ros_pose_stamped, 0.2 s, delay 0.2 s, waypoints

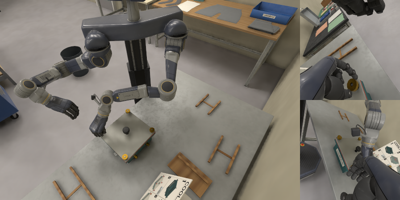R 267 -435 242, 0 -1 -100, 26 97 -1, 40, tips 15 19 124, 21 74 126, 4 74 125, -13 75 122, -28 76 109. L 358 -310 130, 0 0 -100, -63 77 0, 5, tips -1 -32 124, 30 -59 126, 7 -44 69, -10 -42 62, -21 -41 56. Base. Camera 855 -88 916, -64 10 -76, 22 97 -5
right_pose: {position: {x: 0.2665, y: -0.4353, z: 0.2416}, orientation: {x: -0.132, y: -0.991, z: 0.003, w: 0.000}}
right_gripper: {position: 0.0397}
right_thumb: {thumb_x: 0.0150, thumb_y: 0.0192, thumb_z: 0.1244}
right_index: {index_x: 0.0213, index_y: 0.0742, index_z: 0.1256}
right_middle: {middle_x: 0.0043, middle_y: 0.0736, middle_z: 0.1254}
right_ring: {ring_x: -0.0130, ring_y: 0.0747, ring_z: 0.1220}
right_little: {little_x: -0.0276, little_y: 0.0761, little_z: 0.1093}
left_pose: {position: {x: 0.3584, y: -0.3102, z: 0.1301}, orientation: {x: 0.337, y: -0.942, z: 0.001, w: 0.000}}
left_gripper: {position: 0.0048}
left_thumb: {thumb_x: -0.0011, thumb_y: -0.0318, thumb_z: 0.1243}
left_index: {index_x: 0.0296, index_y: -0.0589, index_z: 0.1257}
left_middle: {middle_x: 0.0071, middle_y: -0.0444, middle_z: 0.0695}
left_ring: {ring_x: -0.0100, ring_y: -0.0415, ring_z: 0.0619}
left_little: {little_x: -0.0214, little_y: -0.0409, little_z: 0.0564}
base: {forward: 0.0000, left: 0.0000, turn_left: 0.000}

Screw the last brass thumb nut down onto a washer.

right_pose: {position: {x: 0.2668, y: -0.4354, z: 0.2424}, orientation: {x: -0.132, y: -0.991, z: 0.003, w: 0.000}}
right_gripper: {position: 0.0398}
right_thumb: {thumb_x: 0.0152, thumb_y: 0.0190, thumb_z: 0.1244}
right_index: {index_x: 0.0213, index_y: 0.0737, index_z: 0.1256}
right_middle: {middle_x: 0.0043, middle_y: 0.0735, middle_z: 0.1253}
right_little: {little_x: -0.0280, little_y: 0.0766, little_z: 0.1093}
left_pose: {position: {x: 0.3583, y: -0.3104, z: 0.1303}, orientation: {x: 0.337, y: -0.942, z: -0.002, w: 0.001}}
left_gripper: {position: 0.0185}
left_thumb: {thumb_x: 0.0098, thumb_y: -0.0223, thumb_z: 0.1244}
left_index: {index_x: 0.0202, index_y: -0.0687, index_z: 0.1257}
left_middle: {middle_x: 0.0070, middle_y: -0.0444, middle_z: 0.0696}
left_ring: {ring_x: -0.0101, ring_y: -0.0415, ring_z: 0.0612}
left_little: {little_x: -0.0218, little_y: -0.0409, little_z: 0.0556}
base: {forward: -0.0001, left: -0.0001, turn_left: 0.000}
